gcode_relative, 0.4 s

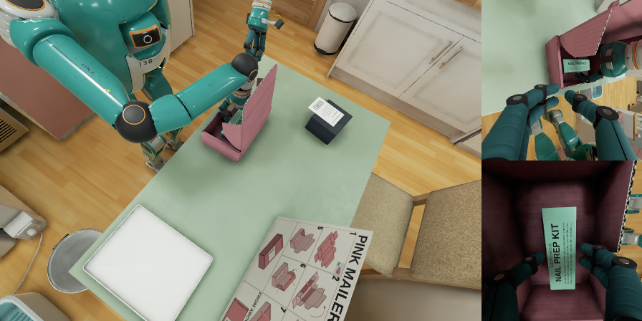R 478 8 51, 0 0 -100, -100 -3 0, 52, tips 0 -35 145, 12 34 146, -12 34 146. L 418 177 165, 24 -57 -78, -13 -82 56, 8, tips 0 13 146, 12 -12 146, -12 -12 146. Base. Camera 684 -423 717, -15 41 -90, 84 53 10

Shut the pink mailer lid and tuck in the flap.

T1 G91 G1 X-20.8 Y-9.2 Z76.7 A0.1 B-2.5 C0.0 S41.0
T1 M100 (thumb) 0.0 6.1 0.0
T1 M100 (index) 0.0 -6.6 0.0
T1 M100 (middle) 0.0 -6.6 0.0
T2 G91 G1 X0.0 Y0.0 Z0.0 A0.0 B0.0 C0.0 S8.1
